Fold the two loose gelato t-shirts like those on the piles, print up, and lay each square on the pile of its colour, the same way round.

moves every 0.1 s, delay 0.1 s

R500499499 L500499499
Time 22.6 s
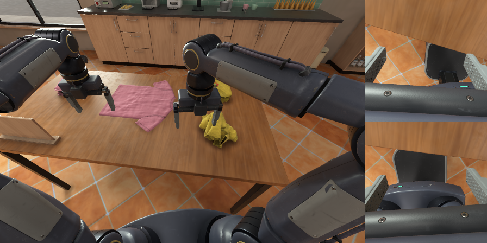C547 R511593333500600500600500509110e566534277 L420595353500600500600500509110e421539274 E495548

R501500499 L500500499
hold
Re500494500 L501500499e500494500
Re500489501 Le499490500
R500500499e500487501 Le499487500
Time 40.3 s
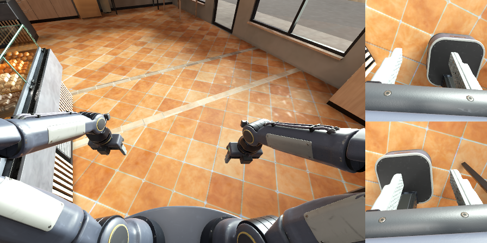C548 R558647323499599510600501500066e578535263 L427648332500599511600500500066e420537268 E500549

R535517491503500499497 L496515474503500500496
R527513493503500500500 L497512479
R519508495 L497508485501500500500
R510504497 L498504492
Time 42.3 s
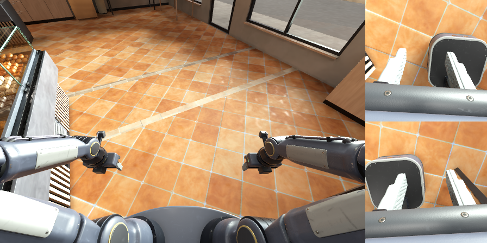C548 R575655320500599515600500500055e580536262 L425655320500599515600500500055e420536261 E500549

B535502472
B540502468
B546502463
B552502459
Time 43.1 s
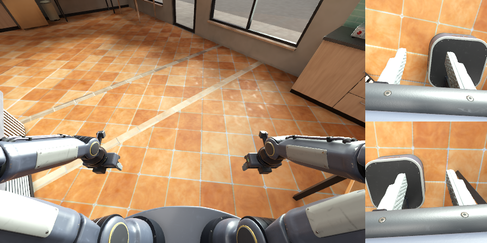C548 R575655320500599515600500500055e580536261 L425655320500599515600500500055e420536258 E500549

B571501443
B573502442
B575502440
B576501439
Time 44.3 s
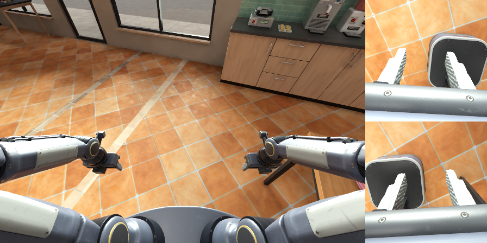C548 R575655319500599515600500500055e580536260 L425655320500599515600500500055e420536257 E500549

B560502452
B556502455
B550502460
B545502464
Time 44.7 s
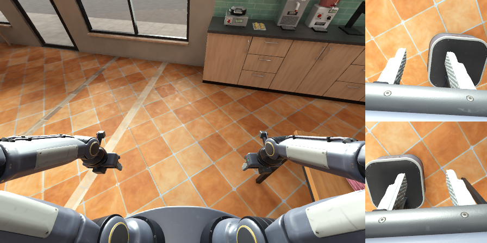C548 R575655319500599515600500500055e580536261 L425655320500599515600500500055e420536258 E500549

B538501469
B533501473
B526501480
B520502484
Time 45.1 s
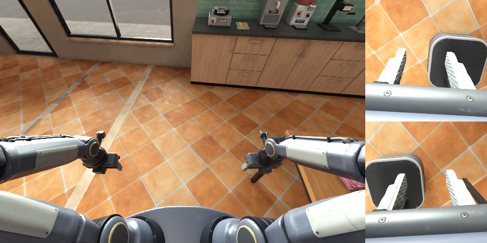C548 R575655319500599515600500500055e579536261 L425655320500599515600500500055e420536260 E500549

B514501489
B506500495
B504500498
B506502496
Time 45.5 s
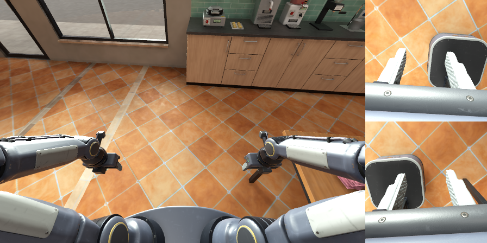C548 R575655319500599515600500500055e580536262 L425655320500599515600500500055e420536262 E500549

B513503492
B520504488
B527506485
B533507482
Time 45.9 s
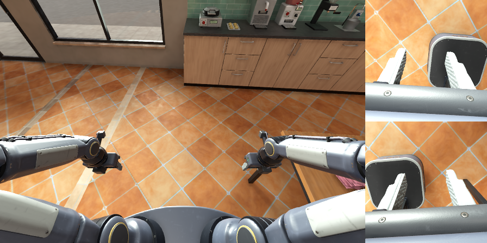C548 R575655320500599515600500500055e580536262 L425655320500599515600500500055e420536261 E500549

B539508478
B544509475
B549510472
B554511469
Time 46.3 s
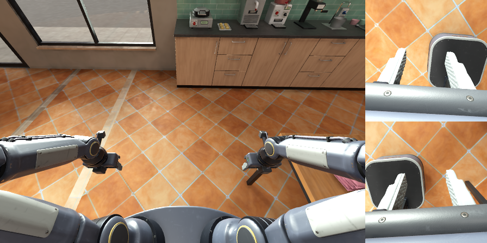C548 R575655320500599515600500500055e580536261 L425655320500599515600500500055e420536260 E500549

B558511467
B563512464
B567512462
B570513460
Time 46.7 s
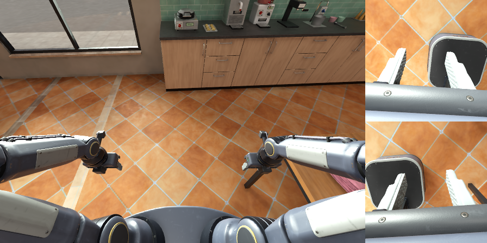C548 R575655320500599515600500500055e580536261 L425655320500599515600500500055e420536258 E500549

B572514459
B573514458
B574514458
B575513458
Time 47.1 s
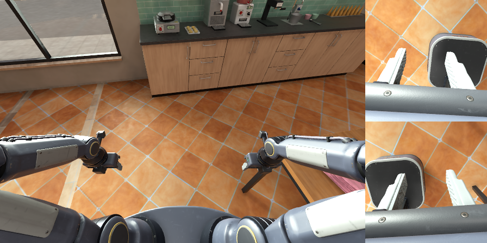C548 R575655320500599515600500500055e580536260 L425655320500599515600500500055e421536257 E500549

B575514457
B575514457
B573514459
B572513460
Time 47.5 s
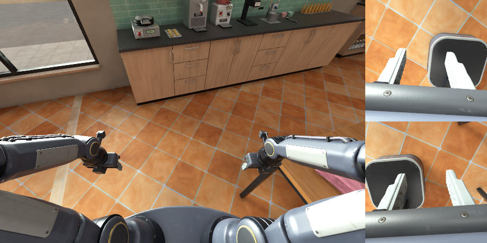C548 R575655320500599515600500500055e580536260 L425655320500599515600500500055e421536257 E500549

B570513460
B566512462
B562512465
B559511466
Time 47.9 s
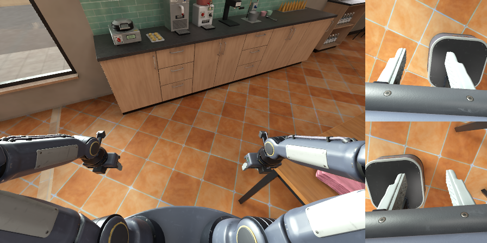C548 R575655319500599515600500500055e580536260 L425655320500599515600500500055e421536258 E500549

B554511468
B549510472
B545509474
B539507478
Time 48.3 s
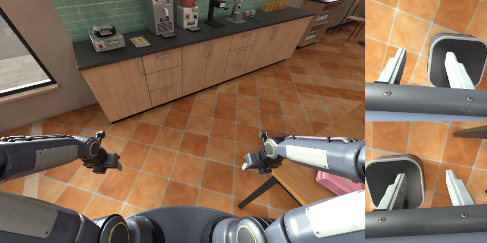C548 R575655319500599515600500500055e580536260 L425655320500599515600500500055e420536259 E500549

B533507481
B527506485
B520505488
B514503492
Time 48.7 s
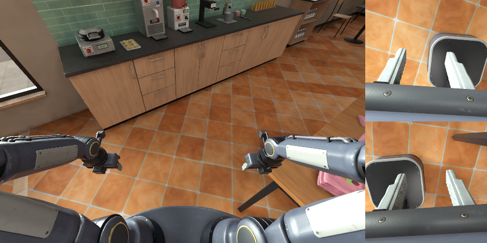C548 R575655319500599515600500500055e580536261 L425655320500599515600500500055e420536260 E500549

B507501496
B503501497
B504504493
B510508486
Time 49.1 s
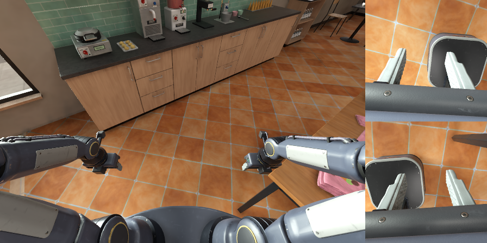C548 R575655320500599515600500500055e579536262 L425655320500599515600500500055e420536262 E500549

B516511478
B521515471
B525519464
B530522457
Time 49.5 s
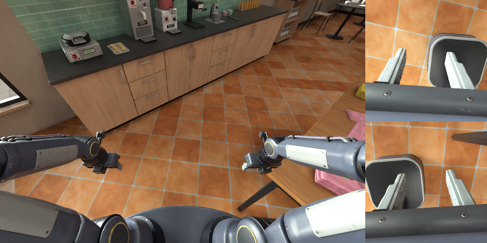C548 R575655320500599515600500500055e579536263 L425655320500599515600500500055e420536263 E500549

B535525450
B540528444
B544531438
B548533433
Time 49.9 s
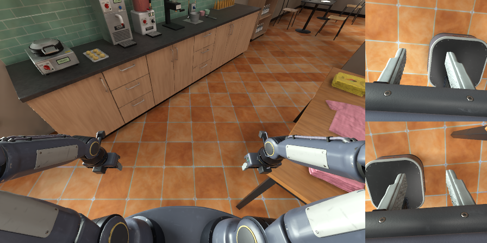C548 R575655320500599515600500500055e581536263 L425655320500599515600500500055e421536259 E500549

B550534429
B555536424
B557538421
B558539419
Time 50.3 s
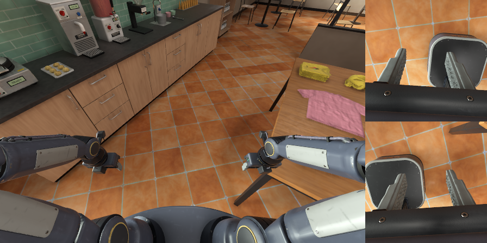C548 R575655320500599515600500500055e581536262 L425655320500599515600500500055e422536258 E500549

B560540416
B563542412
B564542411
B564542412
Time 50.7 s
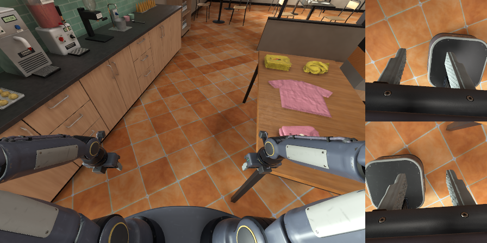C548 R575655320500599515600500500055e581536262 L425655320500599515600500500055e422536257 E500549

B563541414
B564542412
B560540416
B560540416
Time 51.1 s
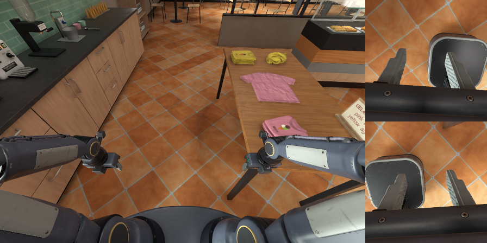C548 R575655320500599515600500500055e582536262 L425655320500599515600500500055e422536257 E500549

B558539419
B557538420
B553536426
B551534429
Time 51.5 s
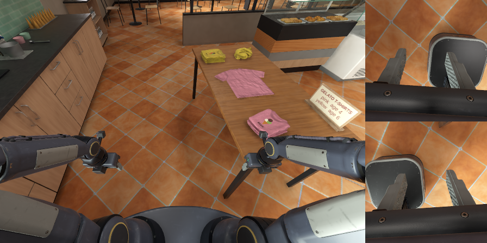C548 R575655320500599515600500500055e582536262 L425655320500599515600500500055e422536257 E500549

B546532435
B543530439
B539528445
B535524451
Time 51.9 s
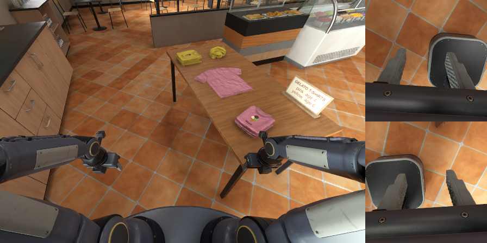C548 R575655320500599515600500500055e581536262 L425655320500599515600500500055e421536259 E500549

B529521458
B524517466
B519514473
B514511480
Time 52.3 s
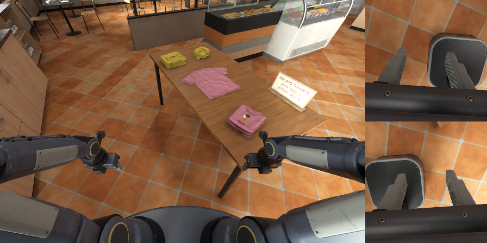C548 R575655319500599515600500500055e580536262 L425655320500599515600500500055e421536260 E500549

B509507486
B504503494
B503503494
B505507488
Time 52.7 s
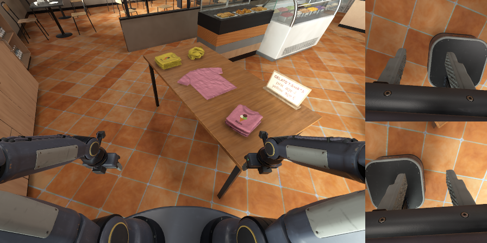C548 R575655319500599515600500500055e580536262 L425655320500599515600500500055e420536262 E500549

B510513478
B515518469
B520523460
B524528452
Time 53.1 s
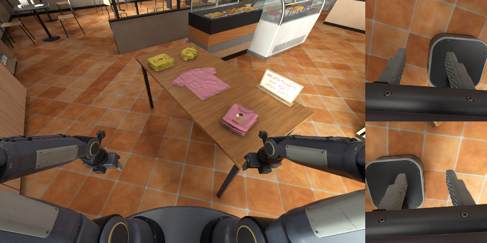C548 R575655320500599515600500500055e580536263 L425655320500599515600500500055e421536261 E500549

B528533443
B531536436
B534538430
B537541425
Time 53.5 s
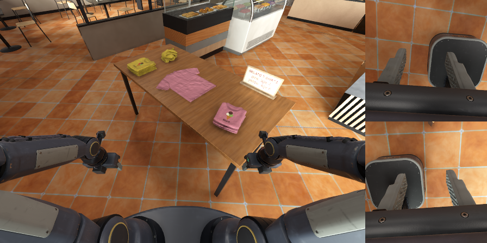C548 R575655320500599515600500500055e581536263 L425655320500599515600500500055e422536259 E500549

B540543421
B541545418
B543547415
B542547415
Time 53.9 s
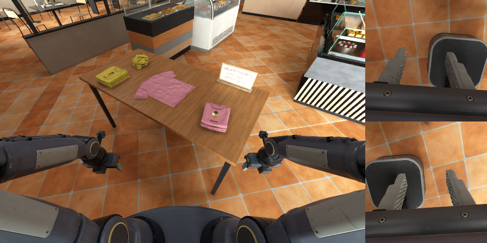C548 R575655320500599515600500500055e581536263 L425655320500599515600500500055e422536258 E500549

B543547415
B542546415
B540544420
B538542423
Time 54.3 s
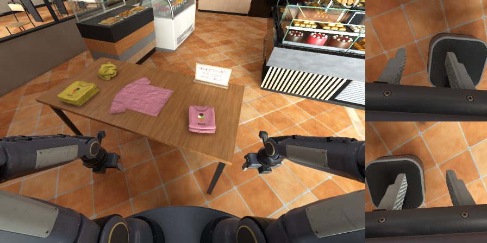C548 R575655320500599515600500500055e582536263 L425655320500599515600500500055e422536258 E500549

B536540429
B533537434
B529533441
B525529448
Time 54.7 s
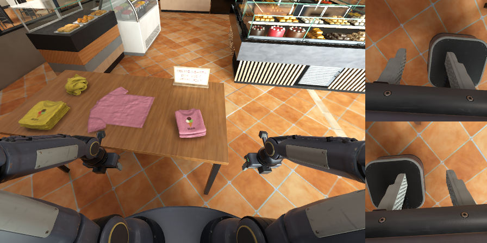C548 R575655320500599515600500500055e581536263 L425655320500599515600500500055e422536259 E500549

B520524458
B516519466
B512514475
B507509484
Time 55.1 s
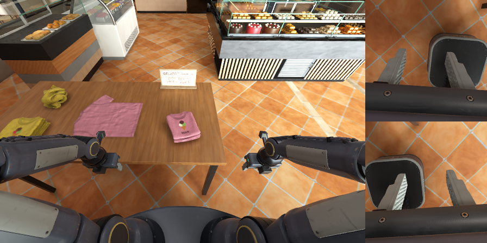C548 R575655319500599515600500500055e581536262 L425655320500599515600500500055e421536261 E500549

hold
hold
hold
hold
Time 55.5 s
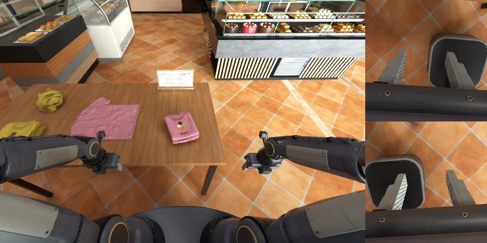C548 R575655320500599515600500500055e580536262 L425655320500599515600500500055e420536262 E500549

hold
hold
hold
hold
B502505500
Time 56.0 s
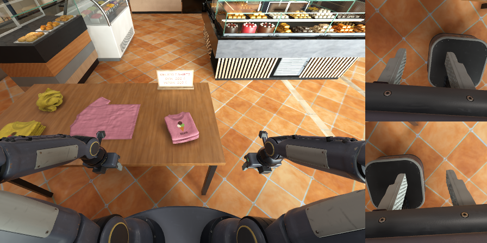C548 R575655320500599515600500500055e580536263 L425655320500599515600500500055e420536263 E500549

B504512500
B507521500
B509529501
B512537501
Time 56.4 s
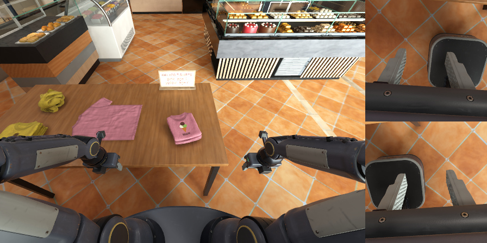C548 R574655320499599515600501500055e580536262 L425655320500599515600500500055e421536262 E500549

B515543501
B517549501
B518554501
B520560501
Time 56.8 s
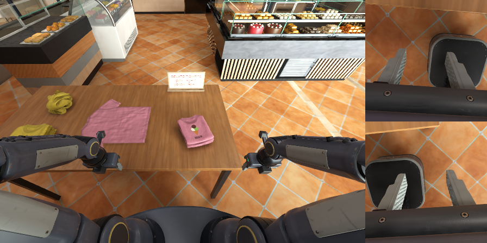C548 R575655320500599515600500500055e582536262 L425655320500599515600500500055e422536262 E500549

B522565501
B523569501
B523570501
B524571502
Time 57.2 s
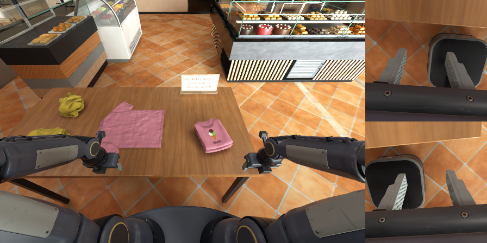C548 R575655320500599515600500500055e583536261 L425655320500599515600500500055e424536261 E500549

B523568502
B523568501
B522565501
B521563501
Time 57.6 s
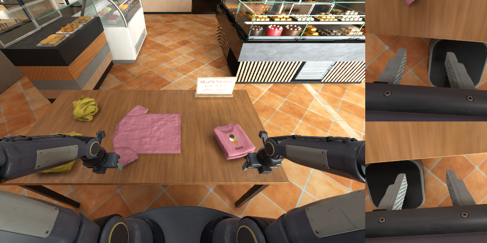C548 R575655320500599515600500500055e583536261 L425655320500599515600500500055e424536261 E500549

B520561501
B518555501
B516549501
B514541501
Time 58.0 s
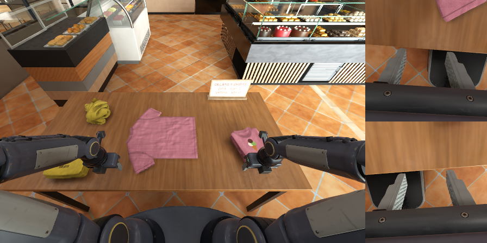C548 R575655320500599515600500500055e583536261 L425655320501599515600499500055e423536262 E500549

B512535501
B509526501
B506518500
B503510500
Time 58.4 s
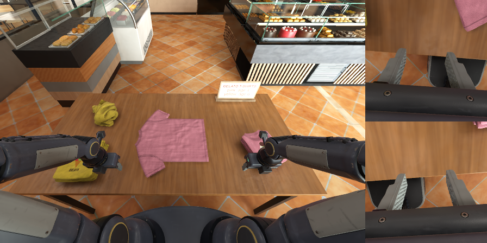C548 R575655320500599515600500500055e581536262 L425655320501599515600500500055e422536262 E500549

hold
hold
hold
hold
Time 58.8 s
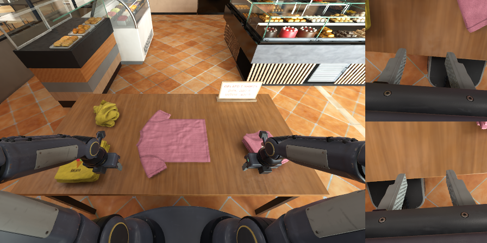C548 R575655320500599515600500500055e579536263 L425655320500599515600500500055e420536262 E500549

hold
hold
hold
R495500503 L505500501
R488501509 L512501503
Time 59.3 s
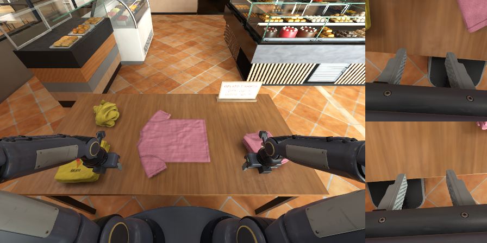C548 R575655320500599515600500500055e580536263 L425655320500599515600500500055e420536263 E500549

R480502516 L520502507
R474504521499500500497 L526504509499500500497
R470507525 L531507511
R467510527 L533510512499500500500
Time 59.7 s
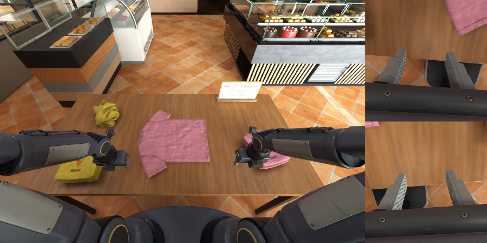C548 R566656327500599514600500500055e578536271 L434656324500599514600500500055e421536268 E500549

R467513526499500500500 L533514512
R466516526499500500497 L533517511499500499500
R468520525 L531520510499500499497
R470523523 L529523510499500500495
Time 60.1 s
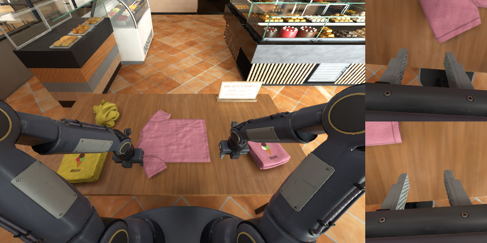C548 R552663338500599512600500500049e571540288 L447663328500599512600500500048e425539282 E500549

R472528521499499500500 L528527509499500500500
R475531519499500500496 L525531508499500500500
R479536515499500501500 L520536507
R484538511 L516539506499500500500
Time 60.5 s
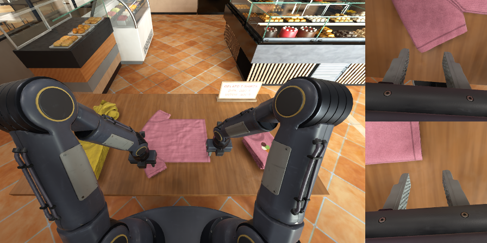C548 R541675347501599511600499500045e560547304 L459675332500599511600500500047e437544299 E500549

R489538507500500500500 L511538504
R493535504 L506535502
R496527501 L503527500
R498518500 L502518500
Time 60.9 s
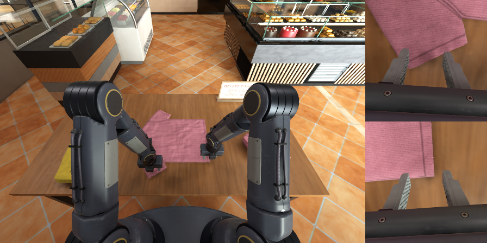C548 R537691350500600510600500500045e551559317 L462691334500600509600500500047e452555314 E500549

R499510500 L501509499
L500503499
hold
hold
